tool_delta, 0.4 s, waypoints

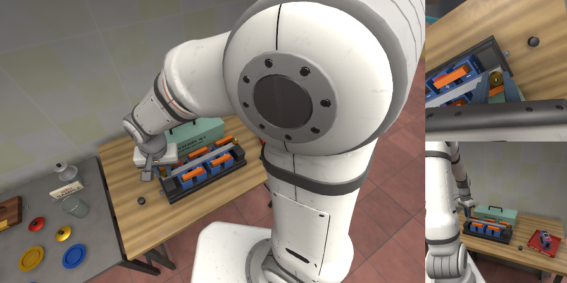R -151 543 294, -1 100 0, -99 -1 -12, 21. Base. Head 8 53. Camera 1410, 0 79 61, 100 0 0

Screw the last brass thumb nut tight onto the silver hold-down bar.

R500500510500500500479 B500500500 E499500
